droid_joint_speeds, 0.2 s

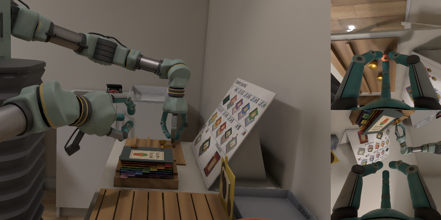R joints 18 58 -44 137 38 -26 -7, 424 -100 998, 59 78 -22, -36 50 79, 17, tips 0 -16 146, 14 8 147, -14 8 147. L joints 71 37 -81 52 -129 95 8, 607 374 835, -1 0 -100, 93 37 -1, 16, tips 0 16 146, 15 -8 146, -14 -8 146. Torso joints 401. Base. Camera 414 -905 1168, 12 98 -18, 99 -11 6

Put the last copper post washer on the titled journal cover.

[0.00, 0.00, 0.00, 0.00, 0.00, 0.00, 0.00, 0.88, 0.000, 0.000, 0.000, 0.000, 0.000, 0.000, 0.000, 0.000, 0.000, 0.13, 0.13, 0.15, 0.46, -0.25, 0.43, 0.58, 0.99, 0.000, -0.006, -0.003, -0.011, 0.006, -0.004, 0.008, 0.007, -0.003, 0.000, 0.000, 0.000, 0.00]
